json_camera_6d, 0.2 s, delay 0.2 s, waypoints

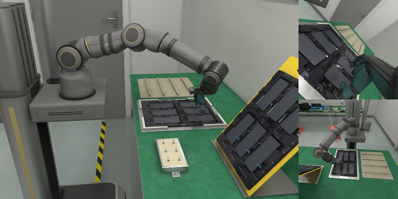R 197 39 1001, 0 91 42, -11 -41 90, 31, tips 13 9 91, 13 69 92, 5 37 62. Base. Camera 497, 1 -91 -42
{"arm": {"position": [0.197, 0.039, 1.001], "rotation": [-0.994, 0.042, -0.105, -0.113, -0.413, 0.904], "gripper": 0.031, "thumb": [0.013, 0.009, 0.091], "index": [0.013, 0.069, 0.092], "middle": [0.005, 0.037, 0.062]}, "base": [0.000, 0.000, 0.000]}

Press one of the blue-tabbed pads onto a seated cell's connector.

{"arm": {"position": [0.198, 0.040, 1.001], "rotation": [-0.994, 0.035, -0.108, -0.113, -0.422, 0.900], "gripper": 0.031, "thumb": [0.013, 0.009, 0.091], "index": [0.013, 0.069, 0.092], "middle": [0.005, 0.037, 0.062]}, "base": [-0.005, 0.000, -0.001]}
